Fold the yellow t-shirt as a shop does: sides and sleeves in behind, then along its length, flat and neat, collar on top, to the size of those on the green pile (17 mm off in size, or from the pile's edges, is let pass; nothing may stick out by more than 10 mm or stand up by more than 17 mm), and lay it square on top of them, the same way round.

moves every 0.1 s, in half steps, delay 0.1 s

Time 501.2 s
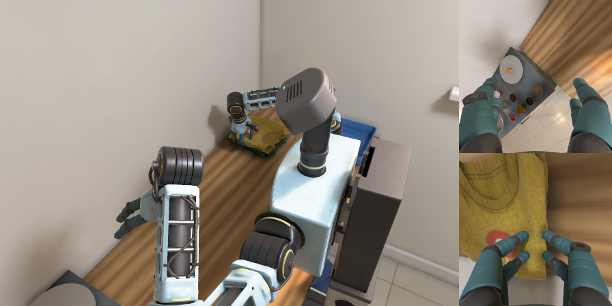C540 R505732553516596525444529422020t519482631i519518632m481518631r481482631e572668532 L454648366461591516592536517112t519566631i519434631m481434631r481567631e479649300

R509476494
R514476488
R523476484
R530480479
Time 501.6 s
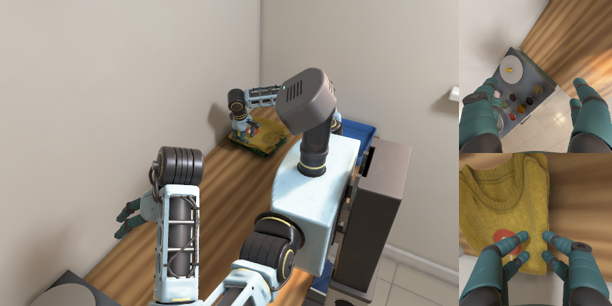C540 R507728552516596525444529422020t519482631i519518631m481518631r481482631e574667532 L454648366461591516592537517112t519566631i519434631m481434631r481567631e479649300

R533484477
R535488476
R533490475502500498500
R531494477
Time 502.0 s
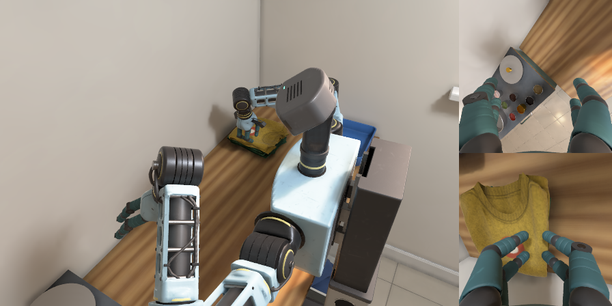C540 R512725549515596525444530422020t519482631i519518631m481518631r481482631e579666531 L454648366461591516592536517112t519566631i519434631m481434631r481567631e479649300

R528496479503498496500
R526496480503498496500
R524498482505500497500
R519498483
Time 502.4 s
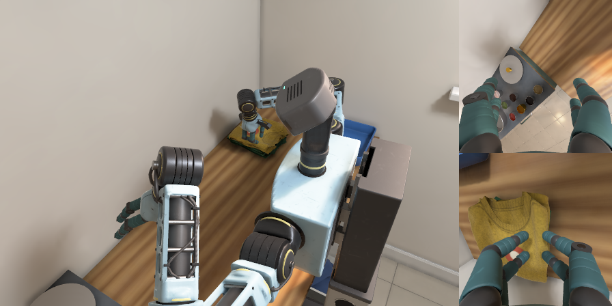C540 R517724545516595527445532422020t519482631i519518631m481518631r481482631e584666530 L454648366461591516592536517112t519566631i519434631m481434631r481567631e479649300

R517500487502500498500
hold
hold
R502498498
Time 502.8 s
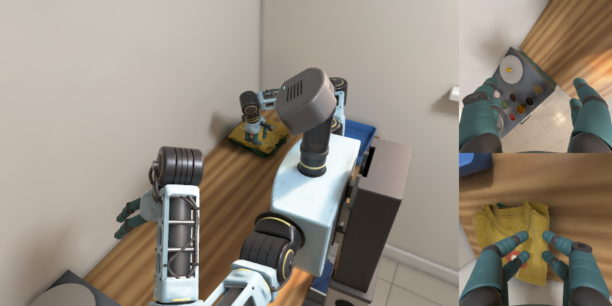C540 R519724543517594529446534423020t519482631i519518631m481518631r481482631e586666529 L454648366461591516592537517112t519566631i519434631m481434631r481567631e479649300

hold
hold
R492500499505500497500
R482500499509500494500
R473502501512500492500
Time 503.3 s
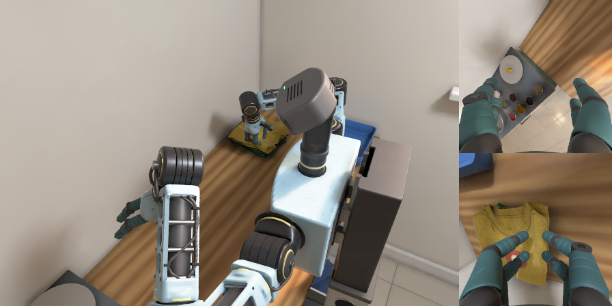C540 R519724543518594530446535423020t519482631i519518631m481518631r481482631e585666529 L454648366461591516592537517112t519566631i519434631m481434631r481567631e479649300

R471502501514502490500
R469504503514500488500
R469504501516500489500e441502510
R469506503516500489500
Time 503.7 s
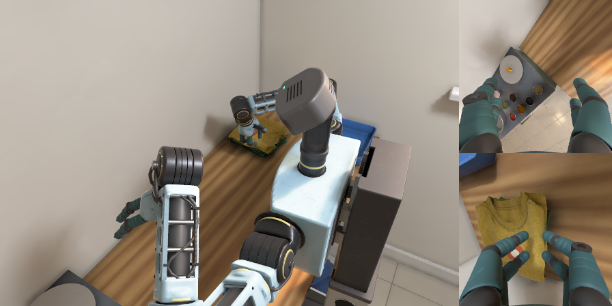C540 R514725544524590537448544427020t519482631i519518631m481518631r481482631e577667531 L454648366461591516592537517112t519566631i519434631m481434631r481567631e479649300

R469506503518500489500
R469506504519500487500
R471508505521500487500
R475510506518502489500
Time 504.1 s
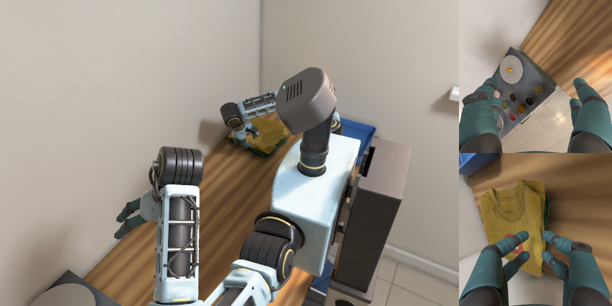C540 R508726545531583546452555432020t519482631i519518631m481518631r481482631e567668532 L454648366461591516592537517112t519566631i519434631m481434631r481567631e479649300

R478510508516500491500
R480512511
R481516513
R483518513
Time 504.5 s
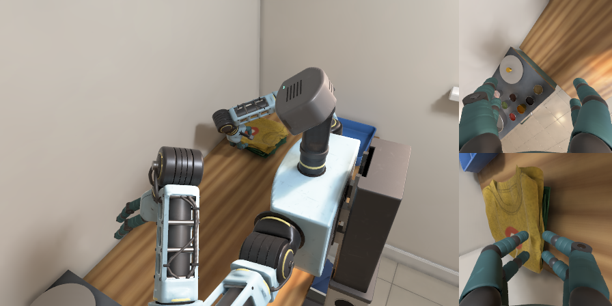C540 R504728546535578552455563437020t519482631i519518631m481518631r481482631e559669532 L454648366461591516592537517112t519566631i519434631m481434631r481567631e479649300

R485518514
R490516510
R494512509
R499506508
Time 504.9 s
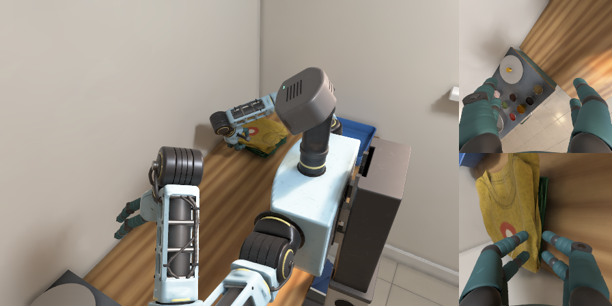C540 R502731549535577552455563437020t519482631i519518631m481518631r481482631e556671531 L454648366461591516592537517112t519566631i519434631m481434631r481567631e479649300

R503504509
R504502511
R508502512
R508500512
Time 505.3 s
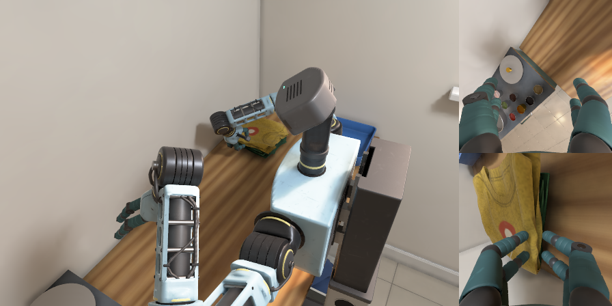C540 R502732550535578553455563437020t519482631i519518631m481518631r481482631e556671531 L454648366461591516592536517112t519566631i519434631m481434631r481567631e479649300

R508500512
R508500512
R508500510
R508500510
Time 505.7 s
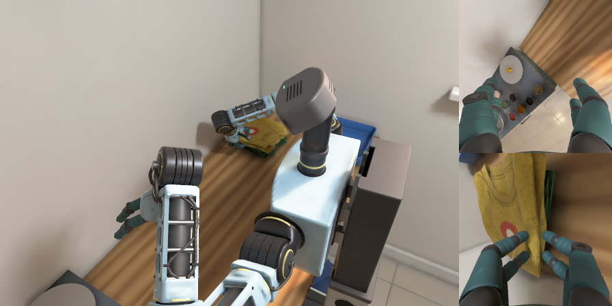C540 R503732552535578553455563437020t519482631i519518631m481518631r481482631e557671531 L454648366461591516592536517112t519566631i519434631m481434631r481567631e479649300

R507498507
R507498507
R507498507
R507498507
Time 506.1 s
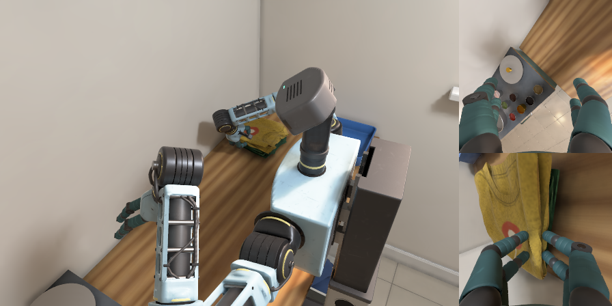C540 R504732554535578553455563437020t519482631i519518631m481518631r481482631e558671531 L454648366461591516592536517112t519566631i519434631m481434631r481567631e479649300

R507498507
R507498505
R507500505
hold
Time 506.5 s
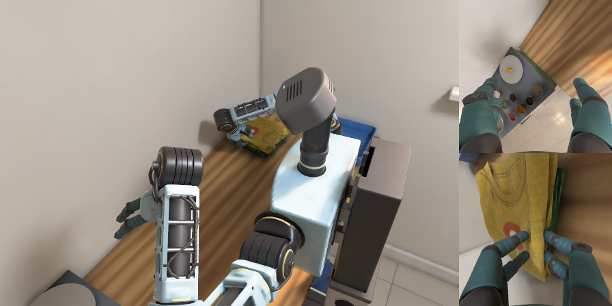C540 R505732555535578553455563437020t519482631i519518631m481518631r481482631e559671532 L454648366461591516592536517112t519566631i519434631m481434631r481567631e479649300

hold
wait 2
R500498498i500499501
R499496496
R497496493500502500500
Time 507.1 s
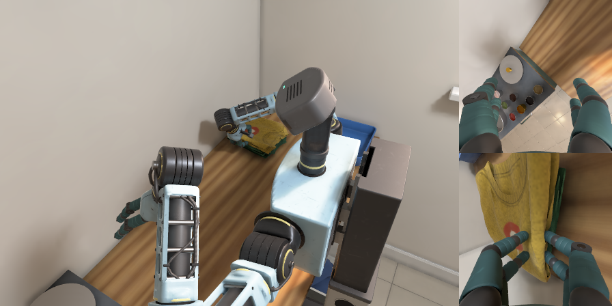C540 R505732555535578553455563437020t519482631i519518631m481518631r481482631e560671532 L454648366461591516592536517112t519566631i519434631m481434631r481567631e479649300

R497494491
R496492491
R496490489
R494486487
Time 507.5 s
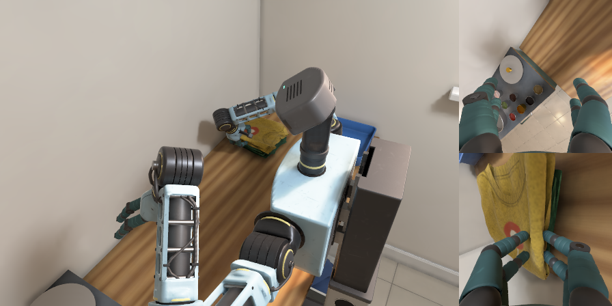C540 R504731554535578552454563437019t519482631i519517632m481518631r481482631e559671532 L454648366461591516592536517112t519566631i519434631m481434631r481567631e479649300

R495480483i500500499
R497476483
R499474484500500502500t500497500i500504500m500503500r500497500
R504472487493498507500i500504500
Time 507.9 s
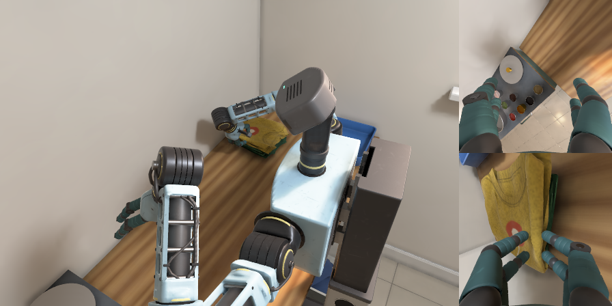C540 R503728552535578552454563437019t519482631i519517631m481518631r481482631e558670532 L454648366461591516592536517112t519566631i519434631m481434631r481567631e479649300

R512472490484498511500t500495500i500506500m500506500r500494500
R518472491479498514500t500495500i500505500m500505500r500495500
R524472492475498516500t500495500i500505500m500505500r500495500
R526472491475498516500t500495500i500506500m500505500r500495500
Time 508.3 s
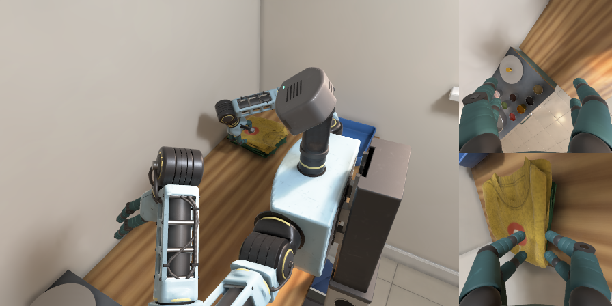C540 R505723550530584546451554432030t519477631i519523631m481523631r481477631e563668532 L454648366461591516592536517112t519566631i519434631m481434631r481567631e479649300

R528474491475498516500t500495500i500505500m500505500r500495500
R532476490477498514500t500494500i500506500m500506500r500494500
R532478490479498514500t500495500i500505500m500505500r500495500
R532480492481498513500t500494500i500506500m500507500r500493500
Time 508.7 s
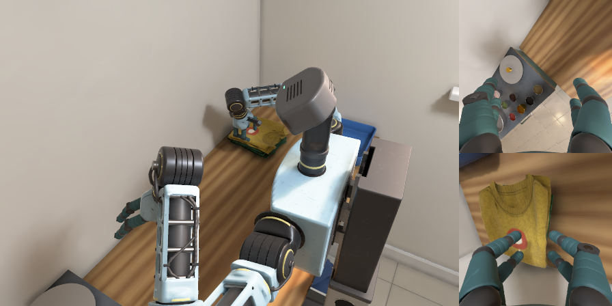C540 R509719548521592533448539424043t519470631i519529631m481529631r481471631e573666532 L454648366461591516592536517112t519566631i519434631m481434631r481567631e479649300

R530482493484498511500t500495500i500505500
R527484495486498510500t500494500i500507500m500507500r500493500
R523486496489498506500
hold
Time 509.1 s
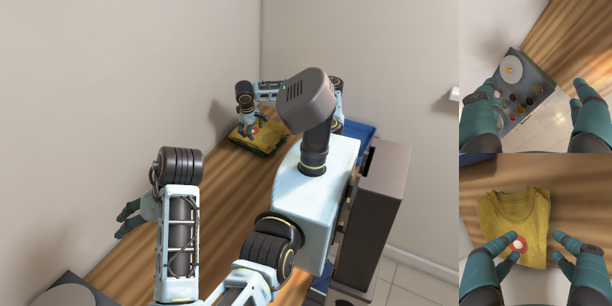C540 R514716547514596525447529420055t519464631i519535631m481536631r481465631e582665530 L454648366461591516592536517112t519566631i519434631m481434631r481567631e479649300

R509496497496500501500
hold
hold
hold
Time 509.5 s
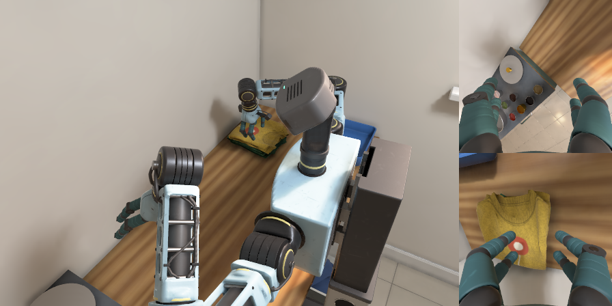C540 R515716546513597522447526419059t519462631i519538631m481538631r481462631e584665530 L454648366461591516592536517112t519566631i519434631m481434631r481567631e479649300

R506496503
R509492506498500502500t500497500i500503500m500503500r500496500
R512488510495498503500
R516486511495498503500t500494500i500506500m500506500r500494500
R519482516493498505500
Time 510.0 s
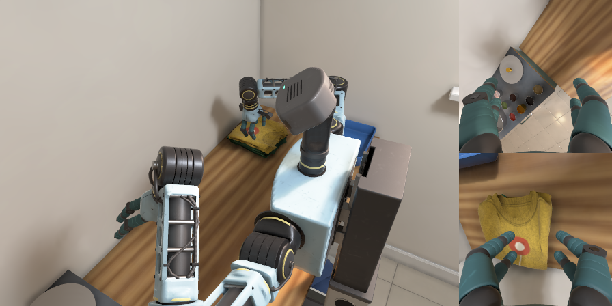C540 R516715547512597521447524419063t519460631i519539631m481539631r481460631e585664529 L454648366461591516592536517112t519566631i519434631m481434631r481567631e479649300

R523480516493498505500t500495500i500506500m500506500r500495500
R525478519491498504500t500496500i500505500m500505500r500495500
R527476521491498504500t500494500i500506500m500506500r500494500
R526474523491498504500t500495500i500505500m500505500r500495500
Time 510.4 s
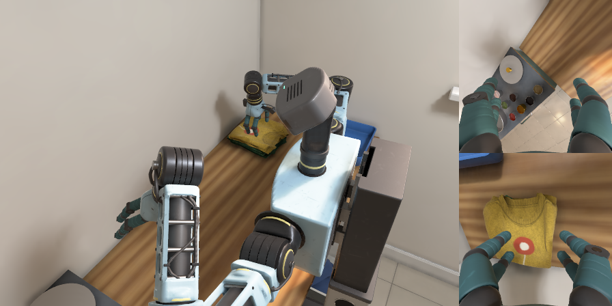C540 R519712550509598517447520417074t519455631i519545631m481545631r481455631e589664528 L454648366461591516592537517112t519566631i519434631m481434631r481567631e479649300

R528474523491498504500t500494500i500506500m500506500r500494500
R528474523489498506500t500495500i500505500m500505500r500495500
R531474522489498506500t500494500i500506500m500506500r500494500
R529474521491498506500t500495500i500506500m500506500r500494500
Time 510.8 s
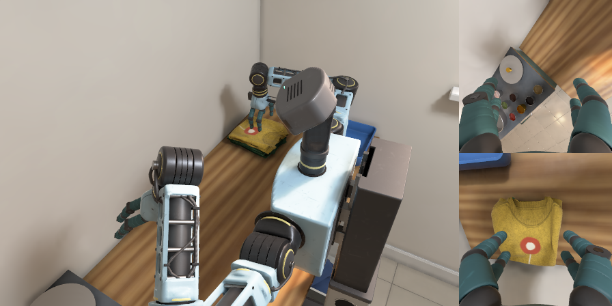C540 R524708554506599511448513416087t519448631i519551631m481551631r481449631e593663526 L454648366461591516592536517112t519566631i519434631m481434631r481567631e479649300

R529474521491498504500t500494500i500507500m500507500r500493500
R527476521491498504500
R525478519491496504500t500494500i500506500m500507500r500493500
R521480518493498505500
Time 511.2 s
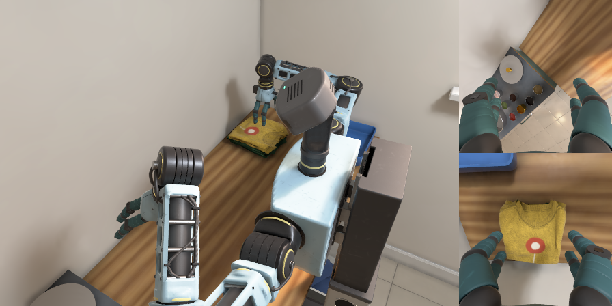C540 R528704558503600505449506414101t519441631i519558631m481558631r481442631e596663525 L454648366461591516592537517112t519566631i519434631m481434631r481567631e479649300

R519482516493498503500t500495500i500506500m500506500r500494500
R518484513t500496500
R515488509496498501500
R509492504
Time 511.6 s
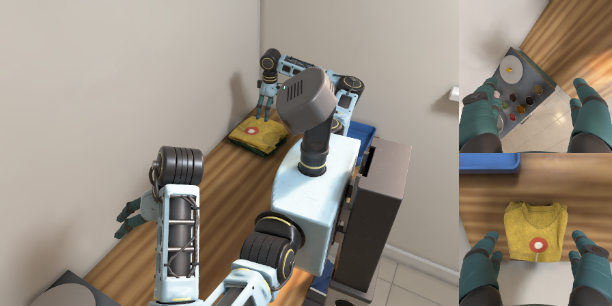C540 R531701561501600501450501414112t519435631i519565631m481565631r481435631e596663525 L454648366461591516592537517112t519566631i519434631m481434631r481567631e479649300

hold
hold
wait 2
R502500500
R504502503t500504500i500497500m500497500r500503500
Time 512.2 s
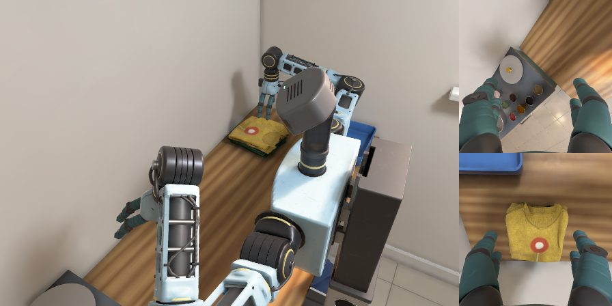C540 R532700562500600500450500413112t519434631i519566631m481566631r481434631e597663525 L454648366461591516592537517112t519566631i519434631m481434631r481567631e479649300

R503504505t500509503i500486504m500486504r500514504
R505506507500502500500t500504500i500496500m500496500r500504500
R504508509t500503499i500497499m500498499r500503499
R504510509502502502500t500500498m500501498r500499498
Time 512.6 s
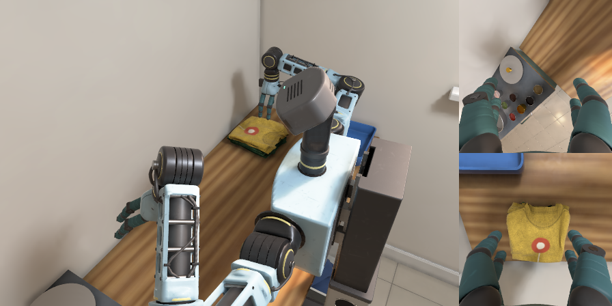C540 R533701563500600500450500414102t519440633i519558633m481558633r481441633e597663525 L454648366461591516592537517112t519566631i519434631m481434631r481567631e479649300

R504510509t500502499i500499499m500499499r500502499
R504512511t500504499i500497499m500497499r500504499
R504512511500502500500t500505500i500496500m500497500
R504514513t500505500i500491500m500491500r500504500
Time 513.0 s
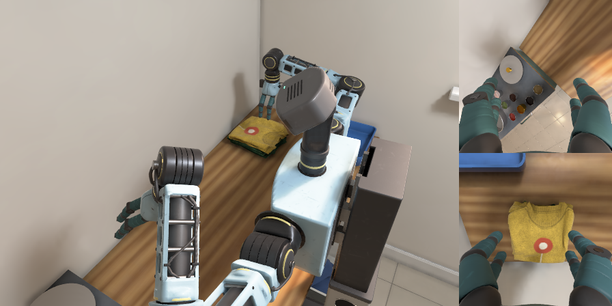C540 R533703565499600500449500414098t519443631i519557631m481558631r481443631e597663524 L454648366461591516592537517112t519566631i519434631m481434631r481567631e479649300

R504514513502502500500t500506500i500495500m500496500r500505500
R506516513502502500500t500505500i500491500m500491500r500506500e502506500
R506516511t500505500i500496500m500496500e502506500
R506518511502502502500t500505500i500496500m500491500r500510500e502506500
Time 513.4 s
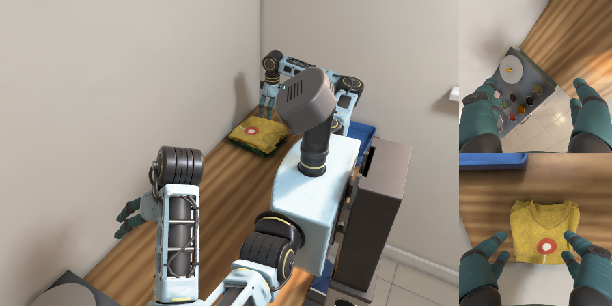C540 R534706567500600500448500414084t519449631i519550631m481551632r481449631e597663525 L454648366461591516592536517112t519566631i519434631m481434631r481567631e479649300

R504518513t500505500i500496500m500496500r500505500e502502500
R506520513500502500500t500510500i500490500m500491500r500510500e502502500
R506520511500502500500t500505500i500496500m500496500r500505500e498502502
R504520511500504500500t500505500i500491500m500491500r500505500
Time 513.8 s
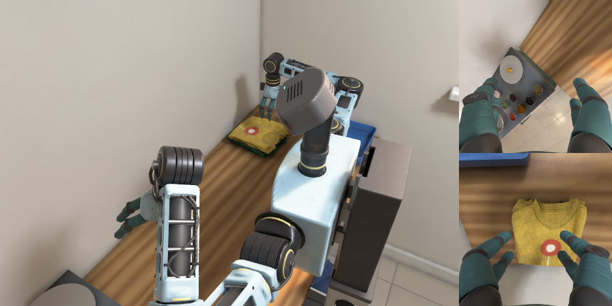C540 R535709570499600501447500415070t519457631i519543631m481543632r481457631e597664525 L454648366461591516592537517112t519566631i519434631m481434631r481567631e479649300

R504520509t500505500i500496500m500496500r500505500
R504520509502502502500t500506500i500490500m500491500r500505500
R504520509502502502500t500505500i500495500m500496500r500505500
R504520509t500506500i500490500m500490500r500510500
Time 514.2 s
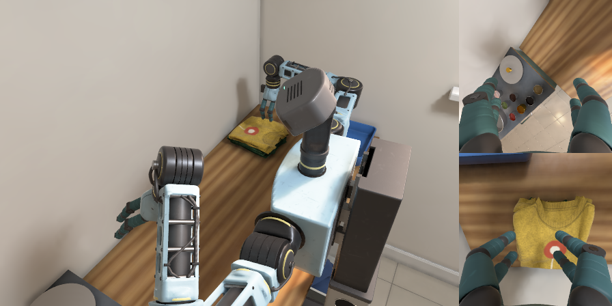C540 R535713572499600501446500416057t519463631i519536631m481536632r481462631e596664525 L454648366461591516592537517112t519566631i519434631m481434631r481567631e479649300

R505520507t500505500i500495500m500495500r500505500
R503520507t500510500i500495500m500494500r500510500
R503520505t500505500i500494499m500494499r500505500
R503520505t500510500i500494500m500494500r500510500
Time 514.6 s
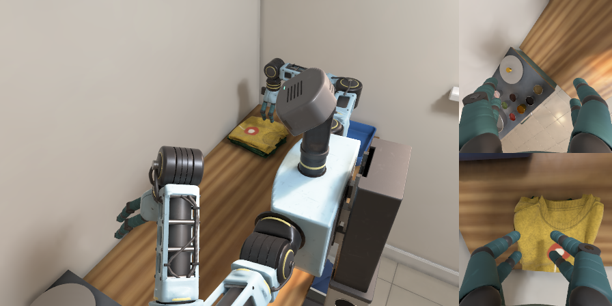C540 R535717573498600501446500416042t519471631i519530631m481530632r481470631e596664525 L454648366461591516592537517112t519566631i519434631m481434631r481567631e479649300

R503520505t500505500i500495500m500494500r500505500
R503520505t500505500i500494500m500495500r500505500
R503518505t500505500i500495500m500494500r500505500
R504516503t500505500i500489500m500494500r500505500
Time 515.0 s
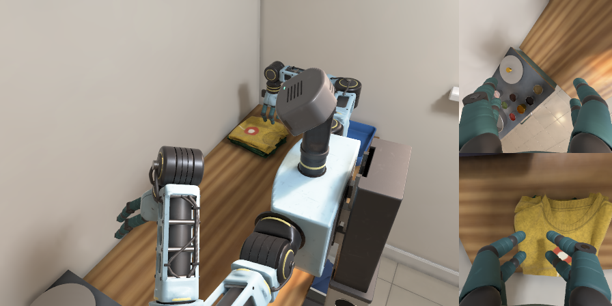C540 R536720574498600501445500416029t519478631i519523631m481523631r481477631e596665525 L454648366461591516592537517112t519566631i519434631m481434631r481567631e479649300

R502516502t500505500i500495500m500494500r500505500
R502514500t500505500i500495500m500494500r500505500
R502512502t500505500i500494500m500494500r500505500
R502512500t500505500m500494500r500505500
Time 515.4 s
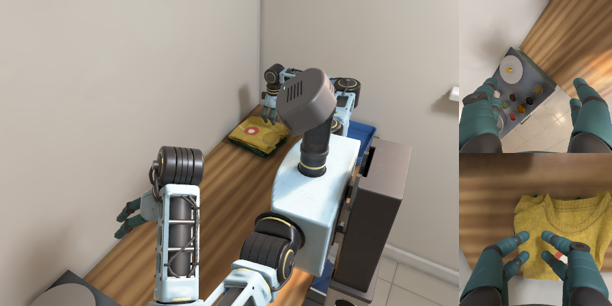C540 R536723575498600501446500416016t519484631i519516631m481516631r481483631e595665525 L454648366461591516592537517112t519566631i519434631m481434631r481567631e479649300

R502510500t500505500i500495500m500494500r500505500
R502508500i500497500r500505500
Rt500507497i500488495m500488495r500511496
Rt500501500i500499500m500499500r500502500
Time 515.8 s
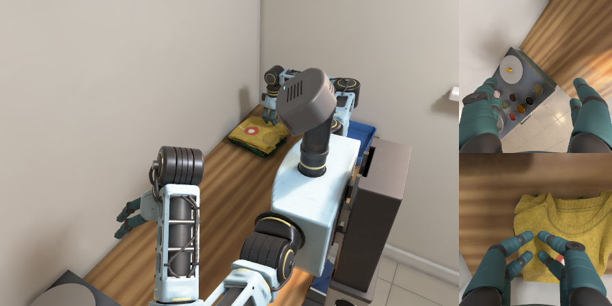C540 R536725575498600501446500416005t519490631i519511631m481510631r481488631e595665525 L454648366461591516592537517112t519566631i519434631m481434631r481567631e479649300

hold
hold
hold
Rm500501500
R500504498
